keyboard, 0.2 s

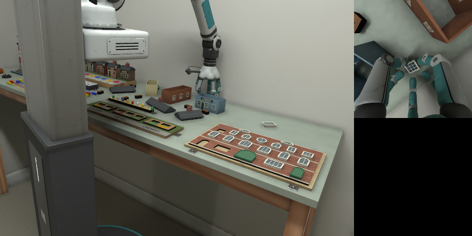R 165 364 1299, 0 100 0, 78 0 63, 44, tips 0 -30 147, 29 -9 147, 18 24 147, -18 24 147, -29 -9 146. Base. Camera 1244, 2 35 94, 100 -6 0

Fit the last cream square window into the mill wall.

> f7 x1 middle -1 -1 0
